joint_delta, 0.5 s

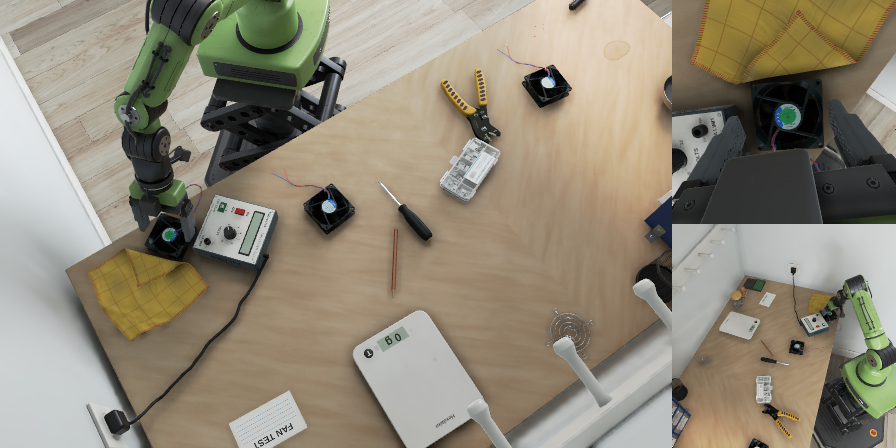R joints 90 52 -27 101 -26 7 -3, -83 -488 54, 0 -36 -93, -100 4 -1, 89. Torso joints 158. Camera 388 -874 1148, -11 39 -92, 98 20 -3

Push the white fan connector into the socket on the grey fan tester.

R616509496510296504128460
